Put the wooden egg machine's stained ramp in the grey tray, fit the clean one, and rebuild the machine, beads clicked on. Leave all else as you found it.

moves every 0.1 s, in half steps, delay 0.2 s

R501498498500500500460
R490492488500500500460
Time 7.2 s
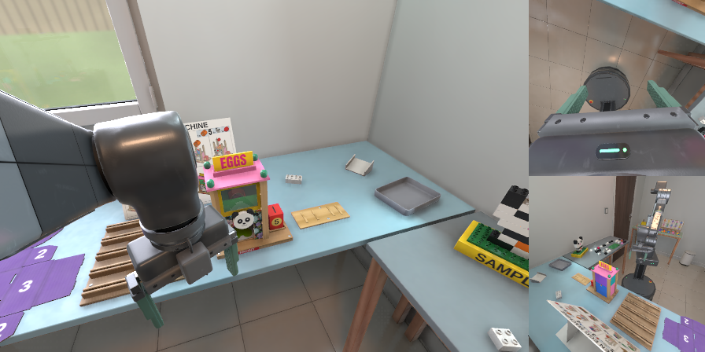C532 R470584299500600500578500563110e488472225

R475482474500500500460
R456468458500500500460
R443458444500500500460
R435452438500500500465
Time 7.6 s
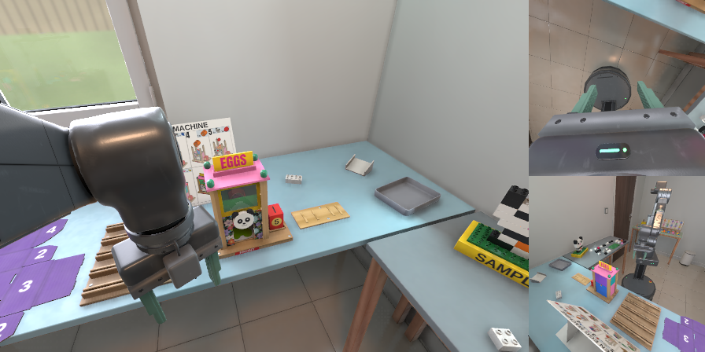C532 R463579293500600500578500563053e488471221

R431450436
R431450436
R432450434
R432450434
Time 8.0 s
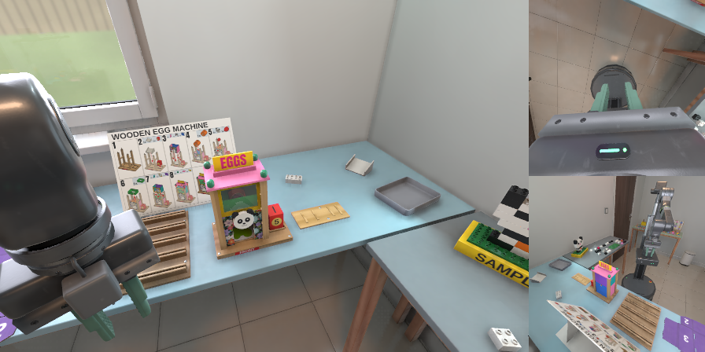C532 R449568279501600500578499563029e490468209

R431452436
R431452436
R431450436
R431450436
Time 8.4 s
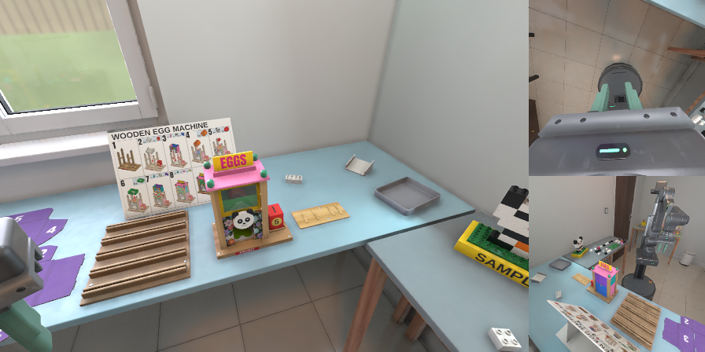C532 R436559267501600500578499563029e493468203

R431452436
R431452436
R431450436
R431450436
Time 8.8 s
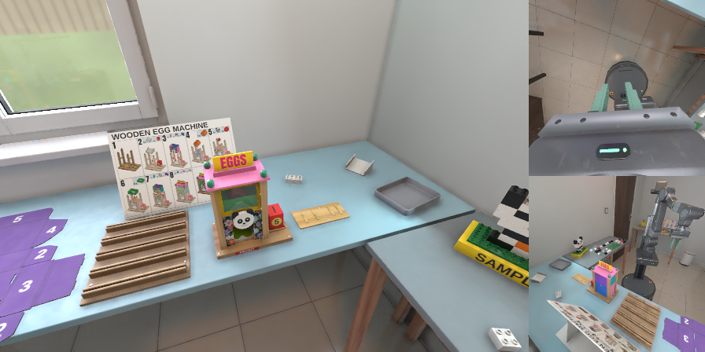C532 R421549253501600500578499563029e493467200

R433452437
R436454441
R440458445
R451466455
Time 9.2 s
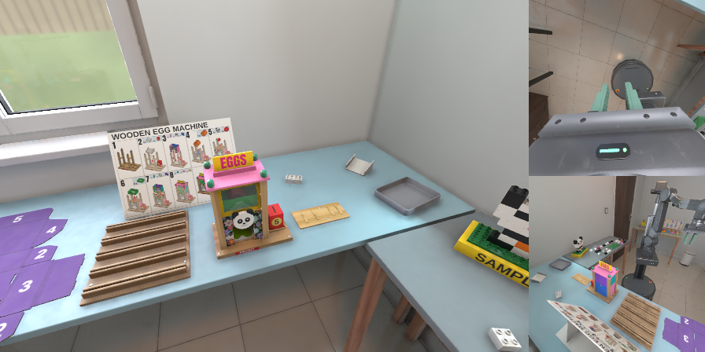C532 R406538240501600500578499563029e489468200

R467474468
R482486482
R495494493
hold
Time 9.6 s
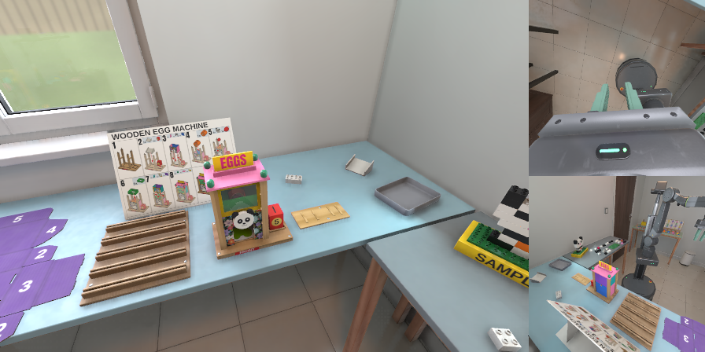C532 R398533232501600500578499563029e484468200

hold
hold
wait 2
R504498502
hold
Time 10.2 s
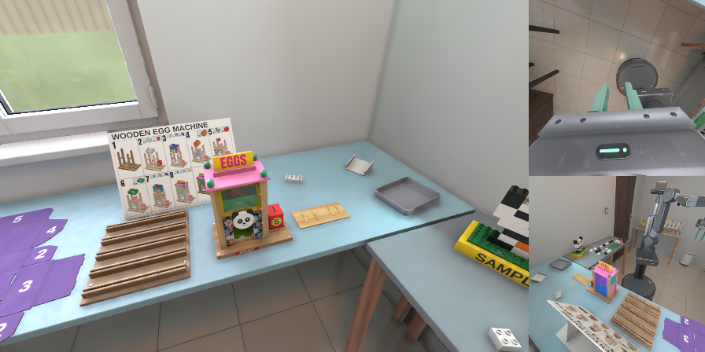C532 R398532232500600500578500563029e484468200

hold
hold
B502497498
B505491493
B511482487
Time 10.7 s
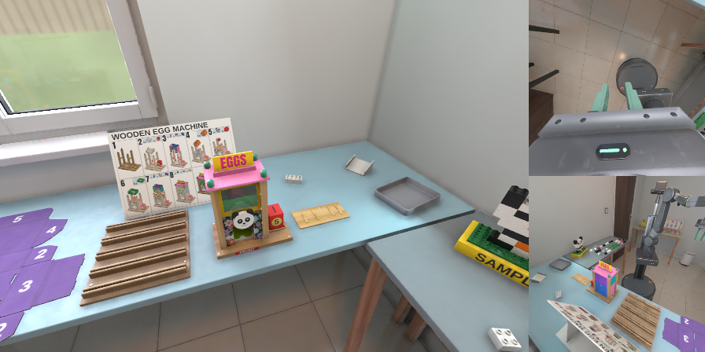C532 R398532233500600500578500563029e485468200

B516472480
B521463474
B525456468
B528450464
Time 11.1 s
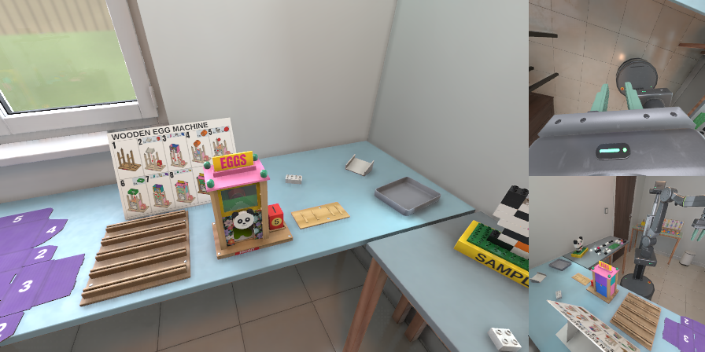C532 R404532247500600500581500559029e490468213

B530445461
B531442459
B532441458
B532441458
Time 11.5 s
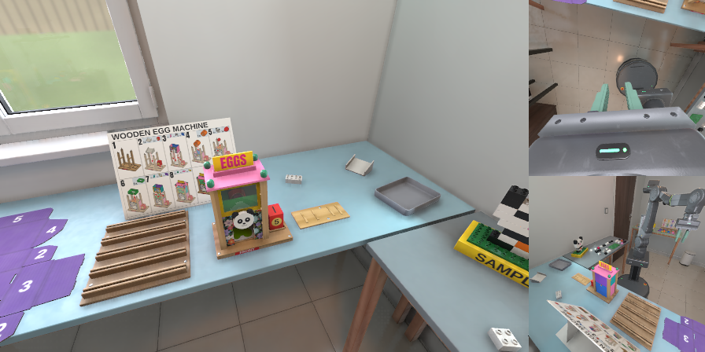C532 R422532282500600500587500550029e504468240

B532443459
B530446461
B527451464
B524457469
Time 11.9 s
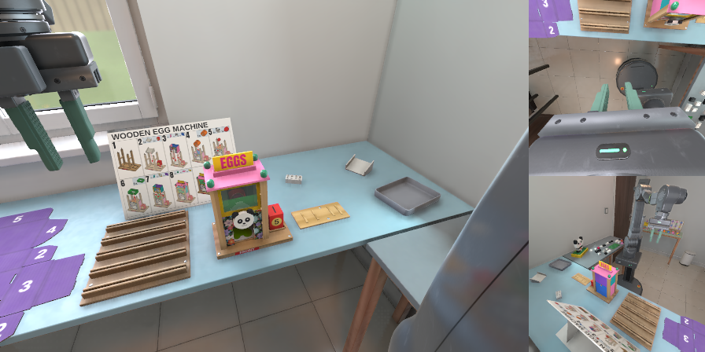C532 R446532319500600500592500539029e522468266

B520465474
B515473480
B510482487
B505491494
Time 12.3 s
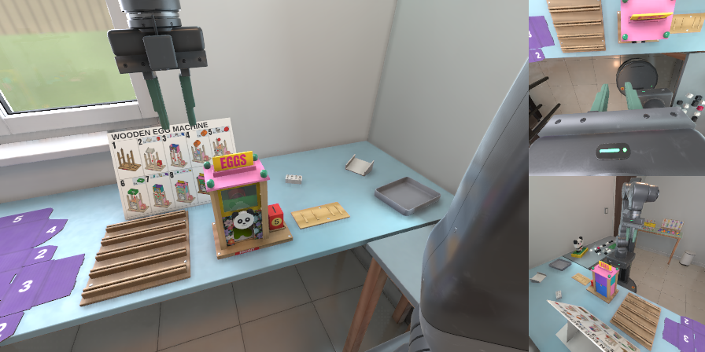C532 R467532343500600500595500530029e536468282

hold
hold
hold
hold
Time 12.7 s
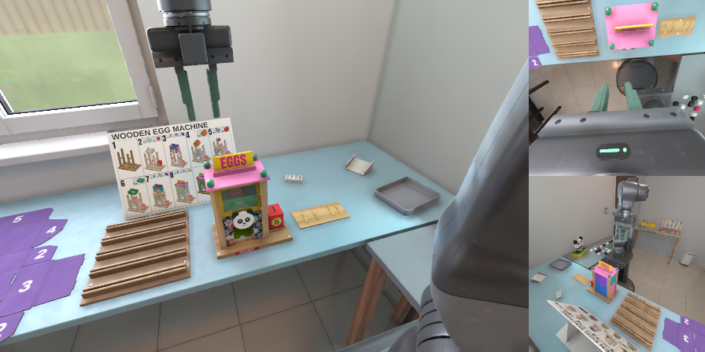C532 R471532347500600500596500529029e538468284

hold
R502504500
R502518500e500518500
R502534500e500536500
R502548498e500544500
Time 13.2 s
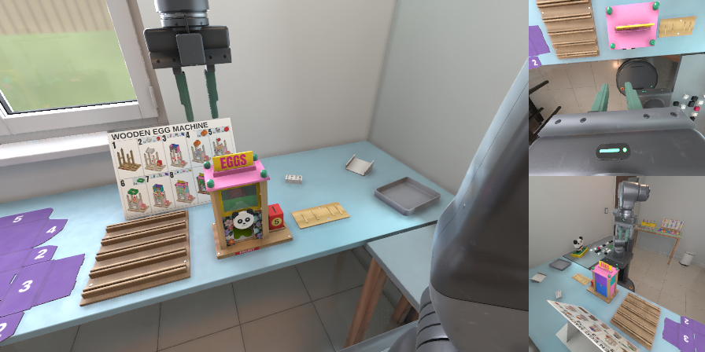C532 R470534347500600500596500529029e538470284

R502548498e500542500
R502544500e500542500
R502542500e500542500
R502540500e500542500
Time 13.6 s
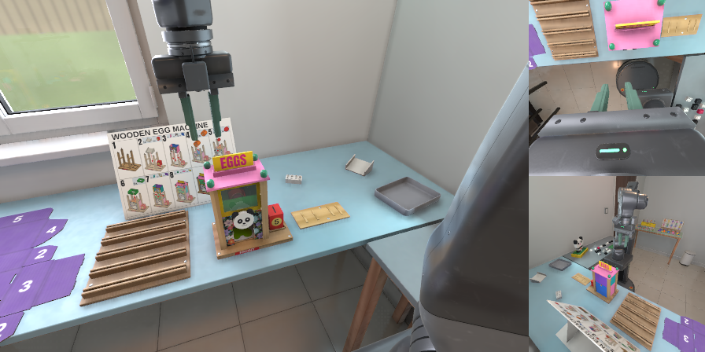C532 R470543347500600500596500529029e538479284

R502540498e500542500
R502532498e500542500
R500520500e500534500
R500506500
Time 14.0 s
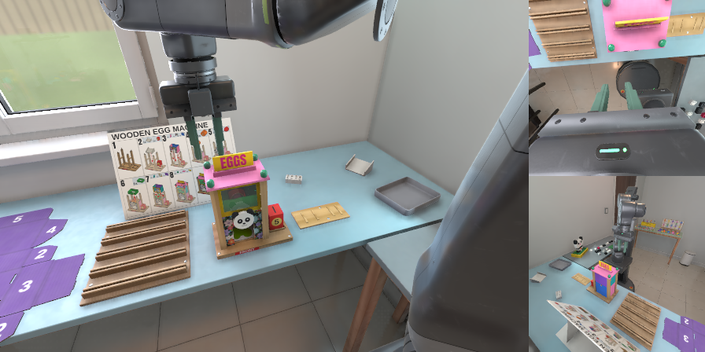C532 R471552347500600500596500529029e538488284

hold
hold
hold
hold
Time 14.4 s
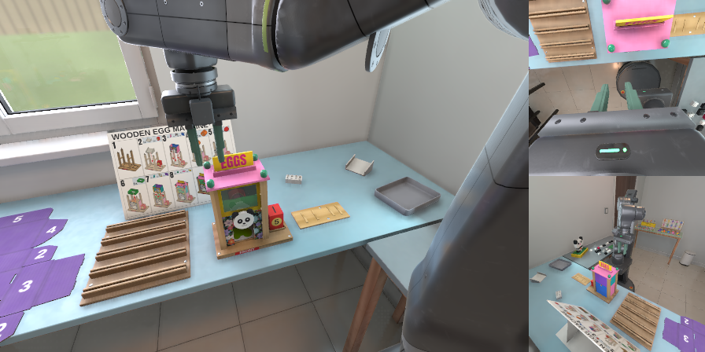C532 R470554347500600500596500529029e538490284

R495514518
R487532535
R480548551
R478552554
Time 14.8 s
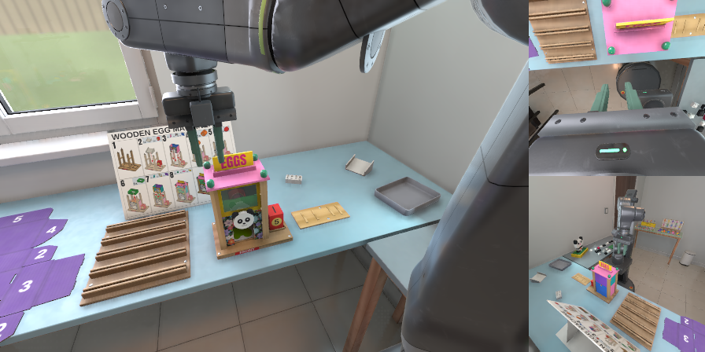C532 R468558352500600500596500529029e535491286

R480544547
R488528531
R495512516502502502500
R500504506
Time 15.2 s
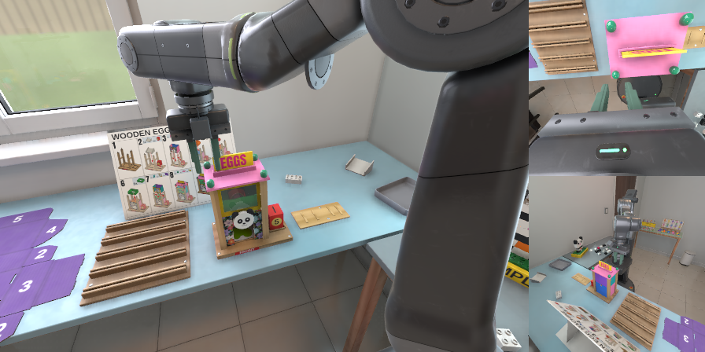C532 R464566360500600499596500529029e527493293

hold
hold
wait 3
R502498496
hold
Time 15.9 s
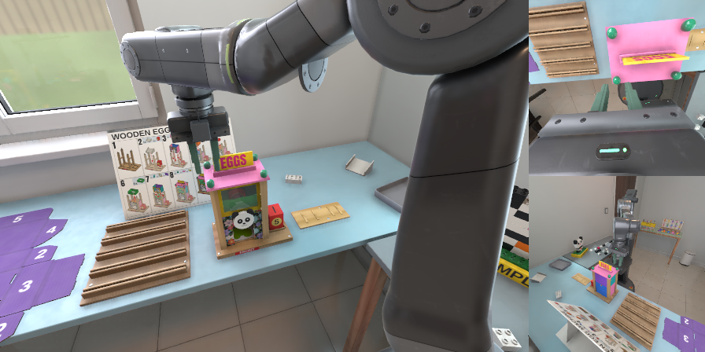C532 R464567361500600500596500528029e527494294

hold
hold
R502522500
R502544500
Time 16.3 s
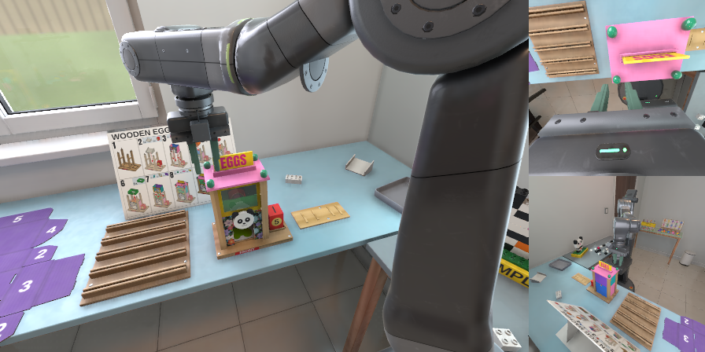C532 R464567361500600500596500528029e527494294

R500546500
R502534498
R502518498
R502504498500500500500
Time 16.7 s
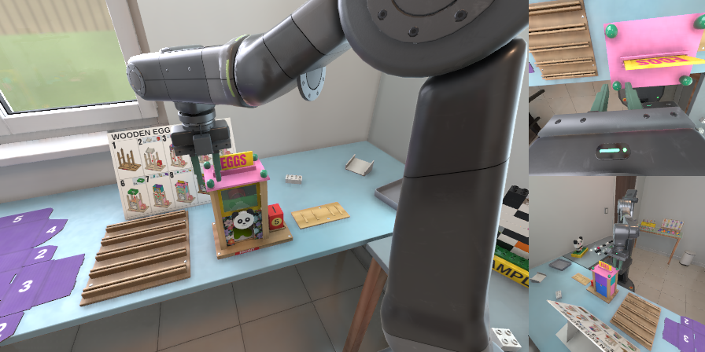C532 R464576361500600500596500528029e525494295

R502500498
R502498498500500500471
R502498500
hold
hold
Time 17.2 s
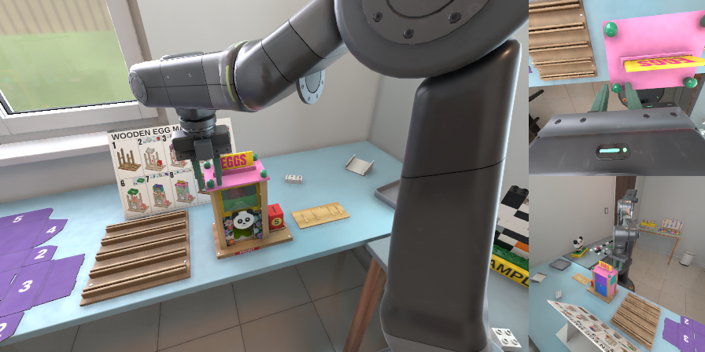C532 R464577361500600500596500528029e525494295

hold
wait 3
R502486498
R500472498
R488460499
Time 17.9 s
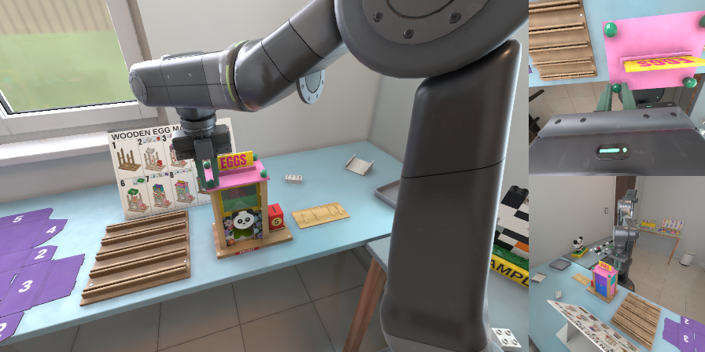C532 R464575361500600500596500528016e525494295

R474470500
R466482501
R464496501
R466522501
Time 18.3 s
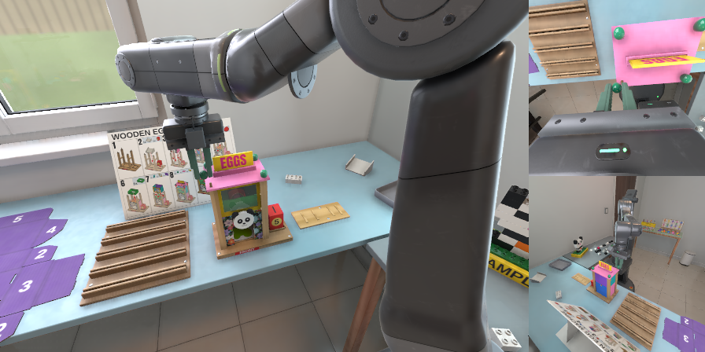C532 R459570361500600500596500528016e523495296

R466546501
R462572501
R458588501
R458596501
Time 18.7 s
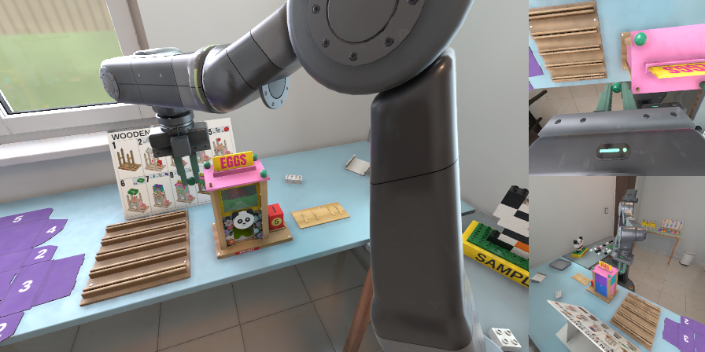C532 R451579361500600500596500528016e515498299

R458594501
R458594501
R458596501
R460596501
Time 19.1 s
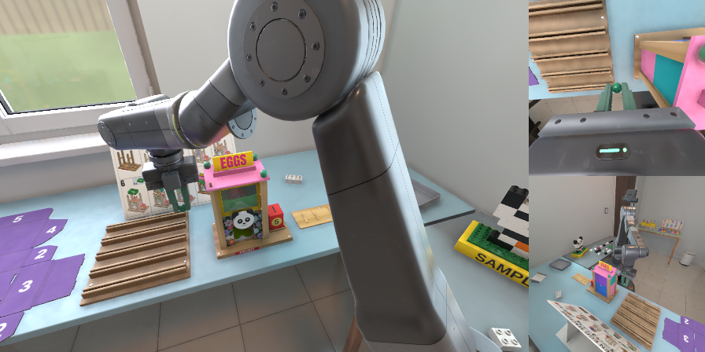C532 R441600362500600500596500528016e504505304

R460592501
R464588501
R470580500
R482562501
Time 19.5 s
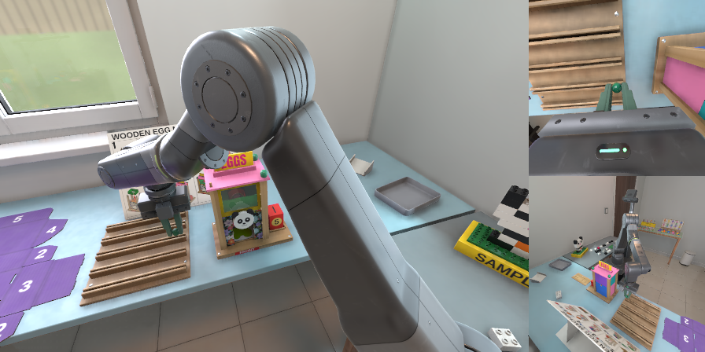C532 R432621362500600500596500528016e492515309

R492540499500500500511
R498518500
R500504500
hold
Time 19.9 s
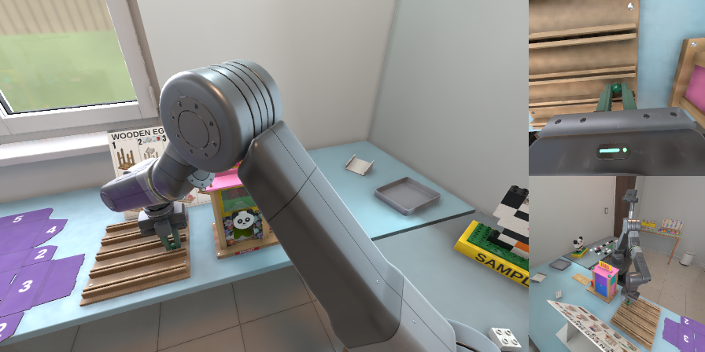C532 R429631362501600500596499528025e486520312

hold
hold
R504472500
R508444503
R517416509
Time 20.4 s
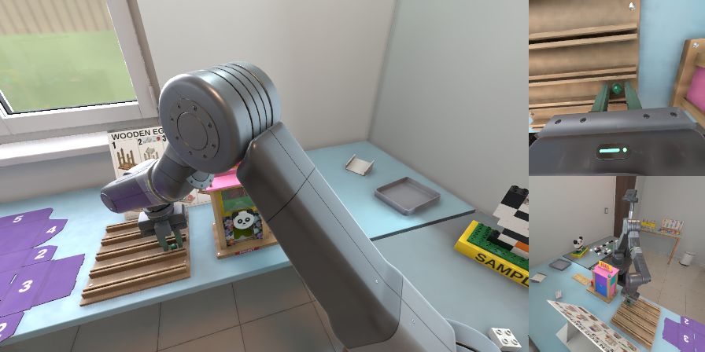C532 R429629362501600500596499528027e487519311

R527402516
R534396521
R538398523
R540398525
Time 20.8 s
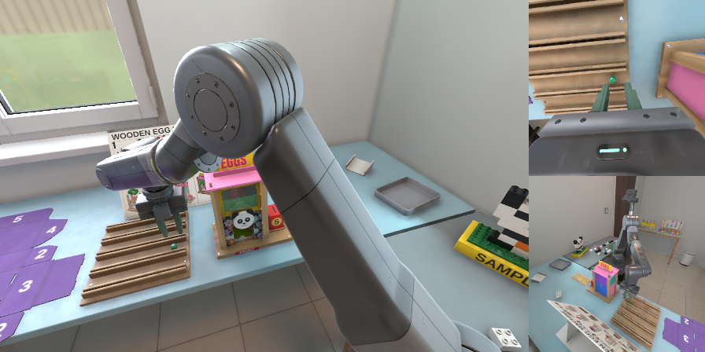C532 R433612365500600500596500528027e496511309

R538398525
R540398523
R540398523
R542400527
